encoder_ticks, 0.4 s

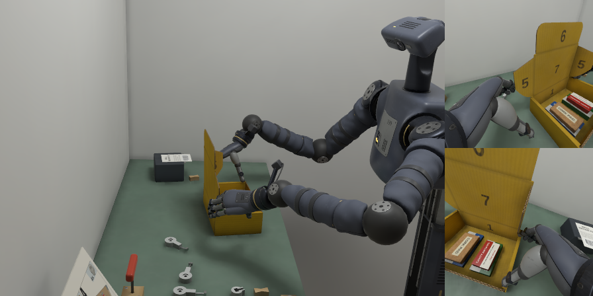R joints 26 29 -13 97 49 -75 20, 581 -200 935, -7 42 -90, 99 12 -2, 96, tips 18 -10 124, 23 102 125, 4 102 125, -12 102 121, -27 100 104. L joints 63 53 -82 108 37 -28 82, 573 103 970, 12 -60 -79, -98 7 -20, 95, tips 15 8 124, 21 -102 125, 4 -102 125, -12 -102 122, -28 -102 104. Torso joints 739. Base. Camera 646 1471 1678, -3 -94 -35, -100 1 4
2347,2376,1898,3155,2611,1195,2276,96,18,-10,124,23,102,125,4,102,125,-12,102,121,-27,100,104,2765,2655,1113,3274,2467,1733,2977,95,15,8,124,21,-102,125,4,-102,125,-12,-102,122,-28,-102,104,739,0,0,2048

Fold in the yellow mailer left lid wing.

2343,2371,1890,3136,2607,1200,2268,94,13,-7,124,20,101,125,4,102,126,-12,102,121,-28,102,104,2638,2612,1198,3387,2209,1563,3159,95,15,8,124,21,-102,125,4,-102,125,-12,-102,122,-28,-102,103,739,0,0,2048
